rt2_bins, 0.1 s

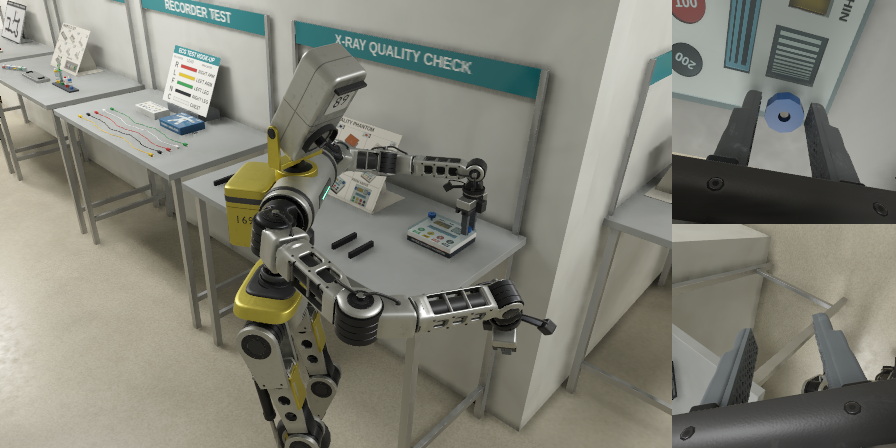R 571 -188 145, 18 49 -85, -1 -87 -50, 44. L 482 444 61, 0 0 -100, 51 86 0, 35. Base. Camera 411 -1219 984, -19 85 -49, 98 22 0

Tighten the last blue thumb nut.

0 128 128 128 128 128 128 152 128 128 128 128 128 128 173 128 128 128
